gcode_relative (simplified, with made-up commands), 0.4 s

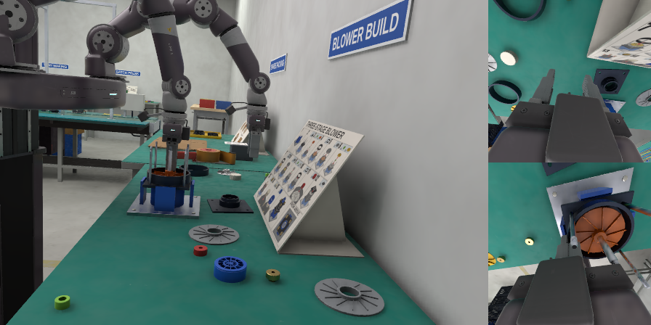R 318 108 105, -1 0 -100, 29 -96 0, 5. L 514 318 139, 1 0 -100, 28 -96 0, 56. Base. Camera 714 -868 326, -18 97 -18, 97 20 9

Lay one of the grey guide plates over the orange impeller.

T1 G91 G1 X-0.2 Y0.3 Z0.7 A0.0 B0.0 C0.0 S16.3
